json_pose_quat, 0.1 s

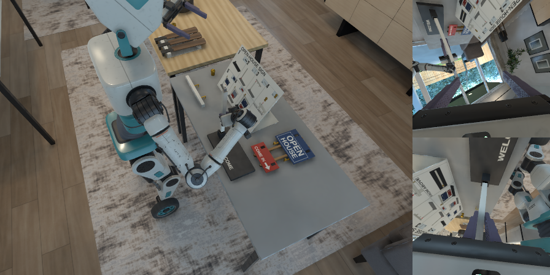R 402 -209 213, 5 70 -71, -100 6 -1, 19. L 414 113 501, 51 -84 -19, 85 47 23, 128. Base. Camera -29 -874 1190, 25 50 -83, 89 -45 0
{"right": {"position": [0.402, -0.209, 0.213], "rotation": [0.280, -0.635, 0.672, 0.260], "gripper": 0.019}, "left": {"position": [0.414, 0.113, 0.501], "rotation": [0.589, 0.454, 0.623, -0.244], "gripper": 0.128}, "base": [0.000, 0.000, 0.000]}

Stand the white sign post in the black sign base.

{"right": {"position": [0.402, -0.209, 0.206], "rotation": [0.277, -0.634, 0.673, 0.263], "gripper": 0.000}}
